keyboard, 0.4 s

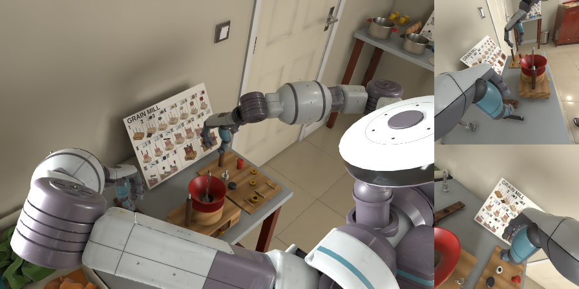R 98 992 1149, 1 100 1, -79 1 62, 29, tips 21 33 154, 33 83 154, 9 83 155. L -152 987 856, 28 96 -8, -27 0 -96, 24, tips 21 -35 153, 30 -80 155, 6 -80 154. Base. Camera 1992, 7 65 76, 99 -11 0

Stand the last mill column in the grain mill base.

R> d28 f35 w82 e5
